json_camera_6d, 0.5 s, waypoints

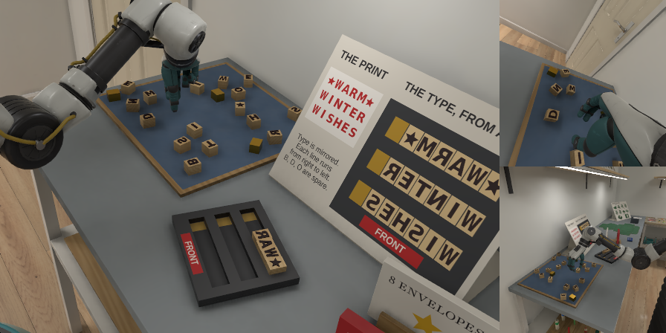R -162 -142 1101, -6 80 60, -16 -60 79, 34, tips 15 22 124, 24 71 126, 6 71 125, -10 40 66, -21 39 60. Base. Camera 635, 6 -80 -60
{"arm": {"position": [-0.162, -0.142, 1.101], "rotation": [-0.986, 0.047, -0.163, -0.158, -0.597, 0.786], "gripper": 0.034, "thumb": [0.015, 0.022, 0.124], "index": [0.024, 0.071, 0.126], "middle": [0.006, 0.071, 0.125], "ring": [-0.010, 0.040, 0.066], "little": [-0.021, 0.039, 0.060]}, "base": [0.000, 0.000, 0.000]}

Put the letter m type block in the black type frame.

{"arm": {"position": [-0.218, -0.209, 1.183], "rotation": [-0.824, 0.306, -0.476, -0.564, -0.523, 0.640], "gripper": 0.034, "thumb": [0.015, 0.022, 0.124], "index": [0.024, 0.071, 0.126], "middle": [0.006, 0.071, 0.125], "ring": [-0.010, 0.040, 0.066], "little": [-0.021, 0.039, 0.059]}, "base": [0.000, 0.000, 0.000]}
